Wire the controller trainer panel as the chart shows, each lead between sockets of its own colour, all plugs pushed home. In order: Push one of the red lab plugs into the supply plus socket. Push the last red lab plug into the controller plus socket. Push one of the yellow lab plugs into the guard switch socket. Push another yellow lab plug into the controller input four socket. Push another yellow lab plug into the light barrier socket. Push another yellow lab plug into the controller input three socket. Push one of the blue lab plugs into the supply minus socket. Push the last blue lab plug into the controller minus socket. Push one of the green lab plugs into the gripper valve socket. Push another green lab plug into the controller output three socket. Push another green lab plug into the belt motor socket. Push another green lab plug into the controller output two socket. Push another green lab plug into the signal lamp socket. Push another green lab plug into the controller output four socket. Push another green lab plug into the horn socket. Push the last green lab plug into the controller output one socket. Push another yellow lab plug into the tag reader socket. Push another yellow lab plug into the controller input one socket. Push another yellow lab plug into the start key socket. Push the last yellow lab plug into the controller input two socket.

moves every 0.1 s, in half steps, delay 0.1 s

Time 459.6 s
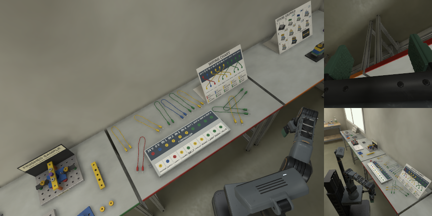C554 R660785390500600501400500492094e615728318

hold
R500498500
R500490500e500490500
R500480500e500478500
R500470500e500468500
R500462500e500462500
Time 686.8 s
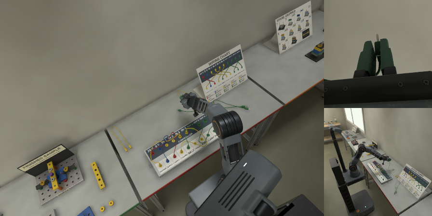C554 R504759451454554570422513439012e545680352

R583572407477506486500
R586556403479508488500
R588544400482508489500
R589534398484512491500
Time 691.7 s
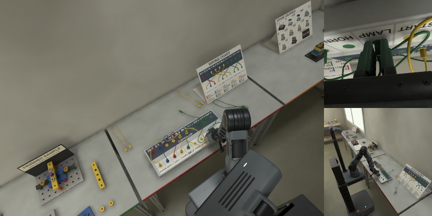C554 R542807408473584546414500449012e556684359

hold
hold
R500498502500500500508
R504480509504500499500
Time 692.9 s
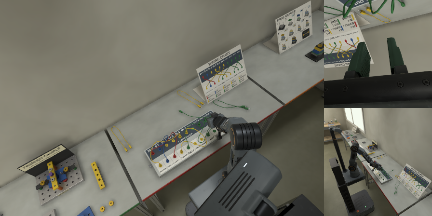C554 R542770422474566570405496468032e556672334

R464444544493534544500
R462458544489534545500
R460466543487534548500
R462478543483534548500
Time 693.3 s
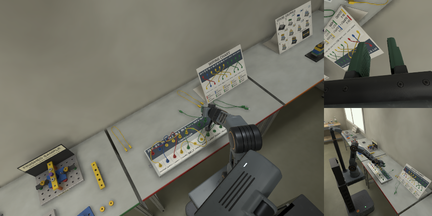C554 R535759431471562573407464493032e555671332

R462488543481532549500
R462498543479532549500
R460504543478532551500
R460508543476532552500
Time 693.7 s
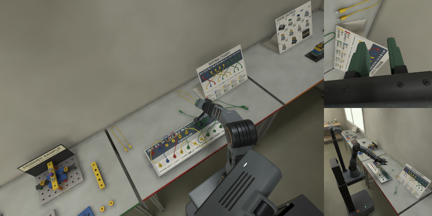C554 R526757440466560572427435520032e553673338

R462510543474532552500
R460516543472530551500
R460520543470530551528
R460528543468530553500
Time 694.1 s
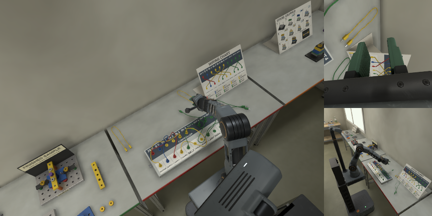C554 R518759449459560568462420547032e550677348

R458532545466528554500
R457540548462524555500
R455548548460522555500
R454558546456520554500
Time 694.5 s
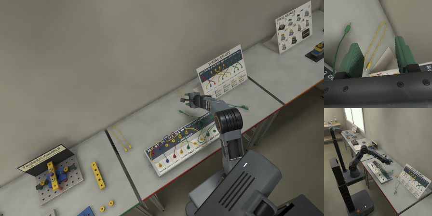C554 R509767459448559562503429570059e548685360

R456562544454516552500
R466558533460512543500
R478550521468508533500
R482544514473506526500
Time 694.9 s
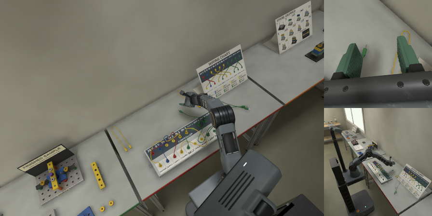C554 R501779467434556550530459586060e545699374

R484548513472506524500
R482572512464506526500
R481596508459506529500
R487592505469504521500
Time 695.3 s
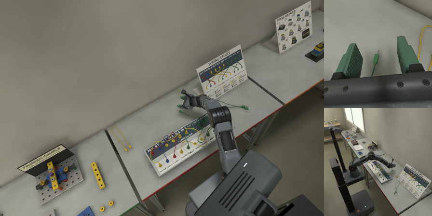C554 R497792469425553540539487591060e545711382

R496566501484504511500
R500530498
R500512498
hold
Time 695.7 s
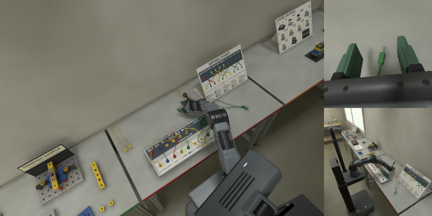C554 R496804470422551535541500591060e545725387

hold
R504510497500502500465
R505522495
R505528493500504500500
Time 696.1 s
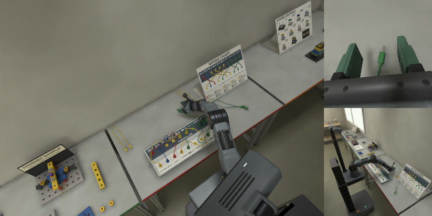C554 R496805469422551536542500591060e545725387

R505528493500504500500
R503532495500504500500
R502534498
R500528500
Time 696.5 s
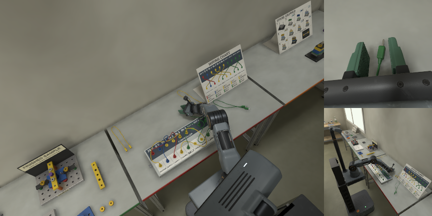C554 R497811468423551538544500590030e545728388

R500520500
R500508500
hold
hold
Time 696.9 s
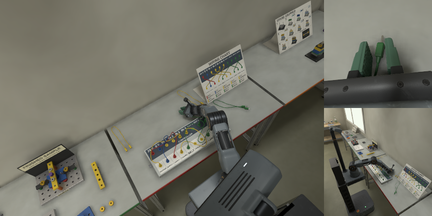C554 R497815468423551538544500590025e544731389

R500502500
R500506500500500500475
hold
hold
hold
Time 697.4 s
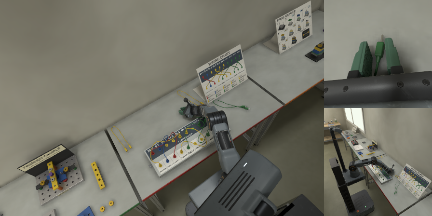C554 R497816468423551538544500590024e544732389

hold
hold
hold
hold
R498470502
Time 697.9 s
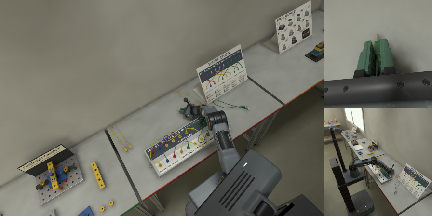C554 R497816468423551538544500590012e544732389

R500438502498498498500
R502404498493496493500
R508388490488496490500
R518384488482498483500
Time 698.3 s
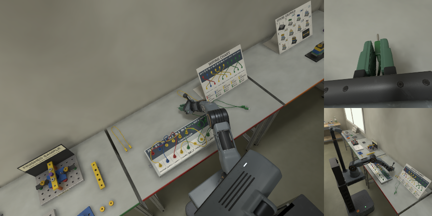C554 R497801468424555535543502590012e545723387

R529394484476502474500
R540406486473506469500
R548416486474508464500
R558428486471510459500
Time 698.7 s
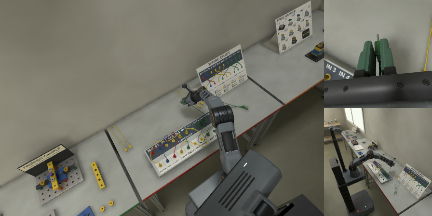C554 R504780464436572526546509588012e546705379

R564440485468512455500
R563460487470512455500
R559478488473512459500
R554488487474512462500
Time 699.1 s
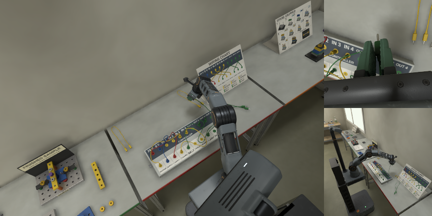C554 R516769461462592513556511582012e547699374

R553490487474510464500
R554502485474510462500
R556516484472510461500
R556522484469512459500
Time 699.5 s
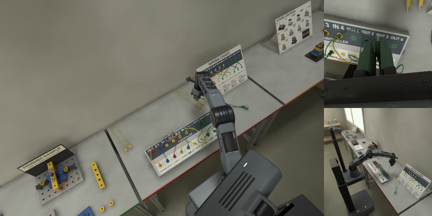C554 R527768458488599498565510575012e546702377

R558528484469512459500
R565556479466512454500
R570588473464512452500
R563608471469510459500
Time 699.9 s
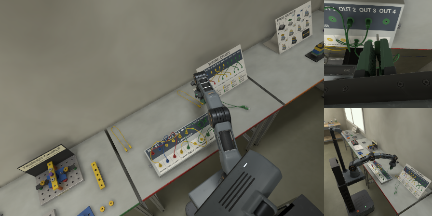C554 R540777454516595475574505567012e545714383

R551606469480508471500
R535582470491504486500
R520556478497502495500
R508528490
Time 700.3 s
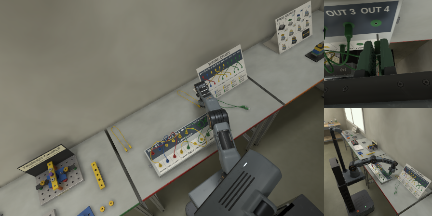C554 R549796448530587462578501563012e545727388

hold
R500500500
hold
hold
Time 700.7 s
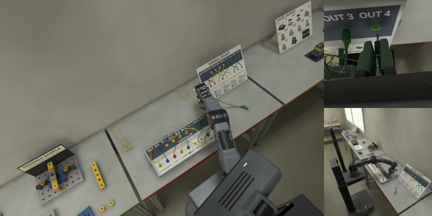C554 R550799448530587462578501563012e546727388

R500508498
R499516496
R499518496
R498514500
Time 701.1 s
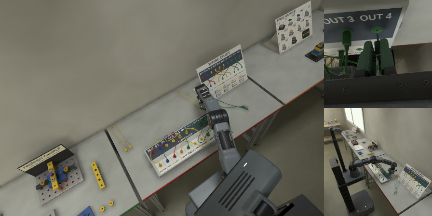C554 R550801447530587461578501563012e546727388

R500514500
R500514500
hold
hold
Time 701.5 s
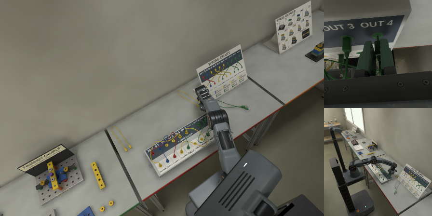C554 R550803447531587461578501563012e545729389

hold
R500510500
R500518500
R500522500
R500522500
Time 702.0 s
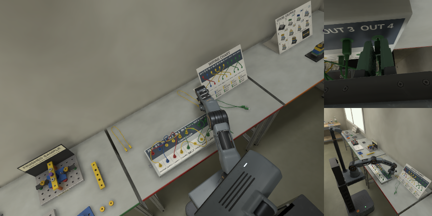C554 R550805447531587461578501563012e545730389

R500520500
hold
hold
R500500502500500500500
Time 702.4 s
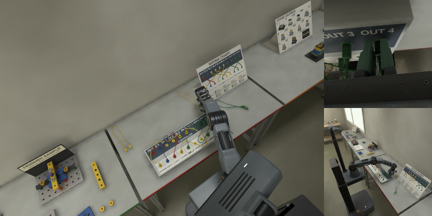C554 R550806447531587461578500563012e545731389

hold
hold
hold
R500500500
hold
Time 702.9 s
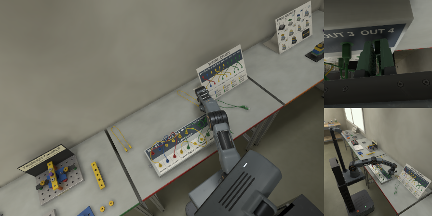C554 R550806447531587461578501563012e545731389

hold
hold
R500500500500500500514
R500500500500500500512
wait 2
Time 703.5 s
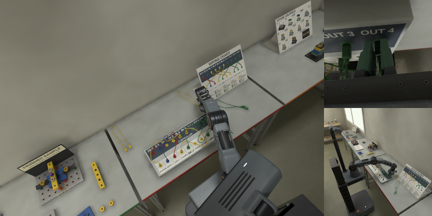C554 R550806447531587461578501563014e545731389

hold
hold
R498496502500500500508
R493476514504496501500
